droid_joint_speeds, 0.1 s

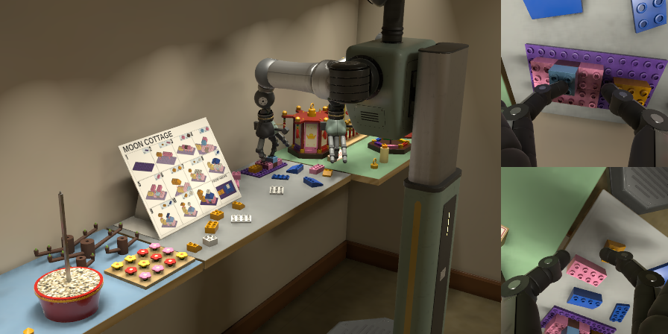R joints 96 57 -116 133 -72 -11 37, 360 -253 846, 0 1 -100, -60 80 1, 33, tips 0 -26 145, 23 103 129, 0 25 147, -23 102 129. L joints 87 -12 -108 50 -68 12 64, 578 -125 838, 0 -13 -99, 2 99 -13, 37, tips 0 28 145, 23 -103 129, 0 -26 146, -23 -97 134. Torso joints 724. Base. Camera -749 1889 1603, 54 -78 -32, -82 -57 0

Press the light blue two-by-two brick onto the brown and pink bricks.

[0.00, 0.01, 0.00, 0.03, 0.00, -0.01, 0.02, 0.74, 0.000, 0.000, 0.000, 0.000, 0.000, 0.000, 0.000, 0.000, 0.000, 0.000, 0.000, 0.000, 0.08, 0.04, 0.08, 0.12, -0.07, -0.02, 0.06, 0.67, 0.000, 0.000, 0.000, 0.000, 0.000, 0.000, 0.000, 0.000, 0.000, 0.000, 0.000, 0.000, 0.001, 0.000, 0.000, 0.00]
